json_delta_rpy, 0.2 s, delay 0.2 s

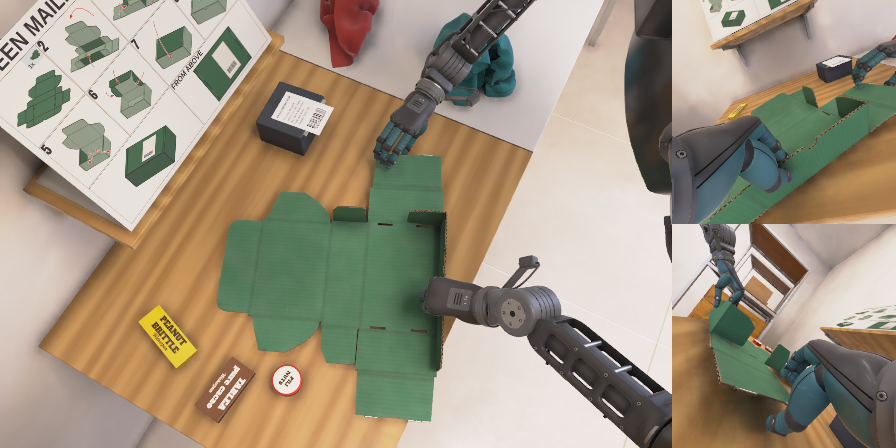R 384 -119 42, 29 53 -80, 36 71 61, 58, tips 15 10 125, 21 84 126, 4 83 126, -12 84 122. L 260 184 77, 7 -22 -97, -100 6 -8, 0, tips 15 -39 124, 21 -51 126, 4 -50 125, -12 -48 121. Base. Camera 346 551 1138, 11 -41 -91, -98 -18 -4

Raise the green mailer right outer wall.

{"right": {"position": {"x": -1.0, "y": 13.0, "z": 0.8}, "rotation": {"roll": 0.8, "pitch": -0.6, "yaw": 0.0}, "grip": 0.61}}
